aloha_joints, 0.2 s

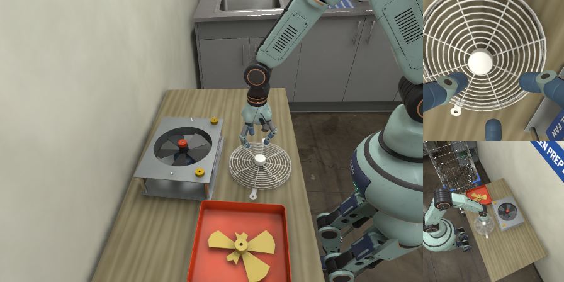R joints 10 24 119 2 32 3, 412 -70 934, 0 0 -100, 97 -25 0, 58, tips 0 -37 147, 32 18 146, -32 18 146. Torso joints 303. Base. Camera 449 660 1563, 11 -75 -65, -99 -9 -7
[0.166, 0.415, 2.071, 0.039, 0.552, 0.053, 0.41, 0.000, -0.037, 0.147, 0.032, 0.018, 0.146, -0.032, 0.018, 0.146, 0.303, 0.000, 0.000, 0.000]

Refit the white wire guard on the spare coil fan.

[0.174, 0.445, 2.126, 0.052, 0.470, -0.386, 0.41, 0.000, -0.037, 0.147, 0.032, 0.019, 0.146, -0.032, 0.018, 0.147, 0.303, 0.000, 0.000, 0.000]
